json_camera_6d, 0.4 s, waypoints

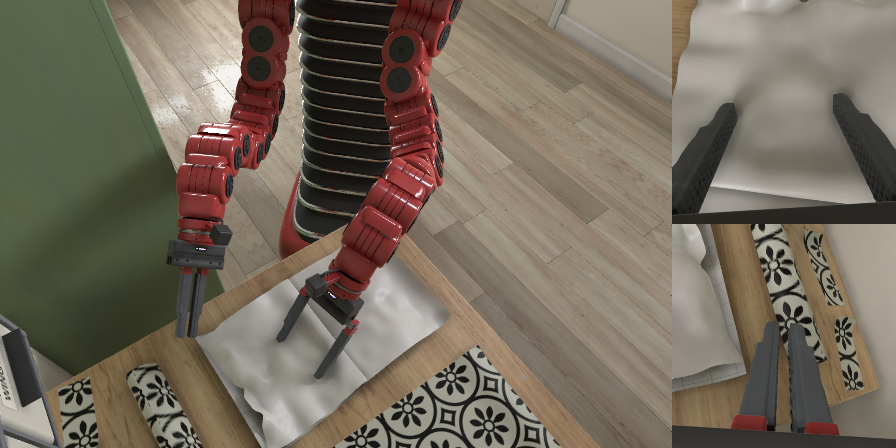R -234 166 747, -10 99 -8, -82 -13 -55, 7. L -57 216 799, -48 83 30, -73 -56 39, 80. Camera 1595, 0 -57 -82
{"right": {"position": [-0.234, 0.166, 0.747], "rotation": [0.556, -0.011, -0.831, -0.825, -0.133, -0.550], "gripper": 0.007}, "left": {"position": [-0.057, 0.216, 0.799], "rotation": [-0.487, 0.034, -0.873, -0.732, -0.561, 0.387], "gripper": 0.080}}

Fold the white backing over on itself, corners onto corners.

{"right": {"position": [-0.234, 0.166, 0.748], "rotation": [0.556, -0.010, -0.831, -0.825, -0.131, -0.550], "gripper": 0.009}, "left": {"position": [-0.056, 0.219, 0.803], "rotation": [-0.494, 0.043, -0.868, -0.730, -0.562, 0.388], "gripper": 0.080}}
